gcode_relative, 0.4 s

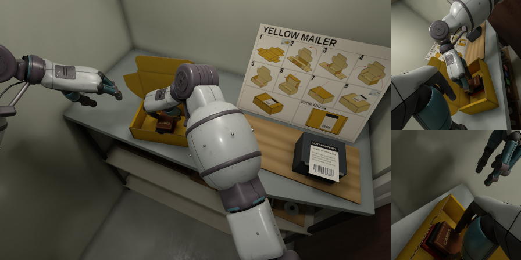R 770 0 922, 31 1 -95, 4 100 3, 32, tips 19 20 153, 22 89 154, 9 56 78. L 724 158 1031, 38 -4 -93, -30 94 -16, 38, tips 21 -18 153, 21 -98 155, 8 -54 93. Base. Camera 337 -177 1463, 58 9 -81, 14 -99 -1

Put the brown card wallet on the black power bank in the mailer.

T1 G91 G1 X-0.2 Y0.0 Z-6.3 A0.0 B0.0 C0.0 S34.0
T1 M100 (thumb) -1.1 -16.5 2.1
T1 M100 (index) -2.0 14.7 2.6
T2 G91 G1 X0.0 Y0.0 Z0.0 A0.0 B0.0 C0.0 S38.1
